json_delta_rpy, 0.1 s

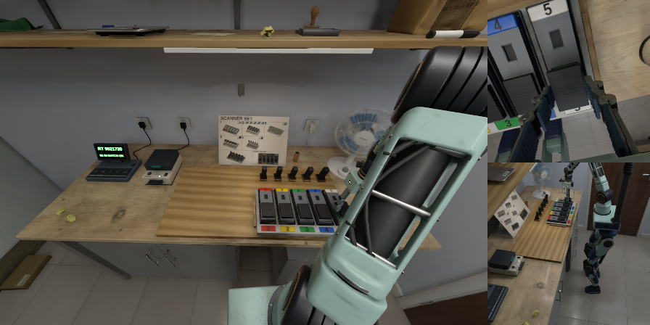R 361 -313 117, 0 0 -100, -8 -100 0, 49. Base. Camera 3 131 703, 74 -4 -67, -5 -100 0

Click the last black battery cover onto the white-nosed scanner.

{"arm": {"position": {"x": 0.1, "y": 0.1, "z": -4.1}, "grip": 0.28}}
